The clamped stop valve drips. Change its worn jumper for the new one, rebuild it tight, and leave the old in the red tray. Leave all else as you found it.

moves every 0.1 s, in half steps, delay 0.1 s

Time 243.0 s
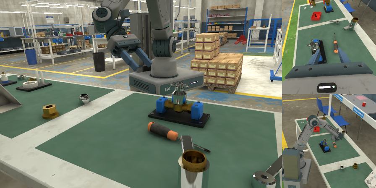C519 R500534415559564451436500423059e509446501

hold
hold
hold
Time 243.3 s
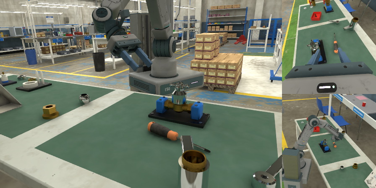C519 R500534415559564451436500423059e509446501

done
